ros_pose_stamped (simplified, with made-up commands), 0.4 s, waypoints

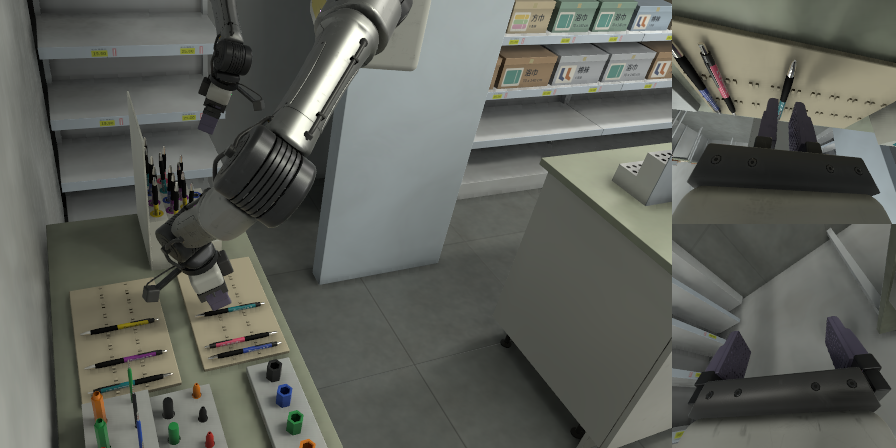R 303 -220 143, 31 -4 -95, 13 99 0, 94. L 267 334 53, -33 -9 -94, 26 -97 0, 17. Base. Camera 249 1186 871, -17 -79 -59, -98 12 12
right_pose: {position: {x: 0.3029, y: -0.2203, z: 0.1430}, orientation: {x: 0.067, y: 0.985, z: -0.011, w: 0.156}}
right_gripper: {position: 0.0940}
left_pose: {position: {x: 0.2667, y: 0.3344, z: 0.0534}, orientation: {x: 0.977, y: 0.127, z: -0.171, w: 0.024}}
left_gripper: {position: 0.0171}
base: {forward: 0.0000, left: 0.0000, turn_left: 0.000}

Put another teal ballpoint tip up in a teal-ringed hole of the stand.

right_pose: {position: {x: 0.3029, y: -0.2204, z: 0.1431}, orientation: {x: 0.067, y: 0.985, z: -0.011, w: 0.156}}
left_pose: {position: {x: 0.2668, y: 0.3347, z: 0.0269}, orientation: {x: 0.977, y: 0.127, z: -0.171, w: 0.024}}
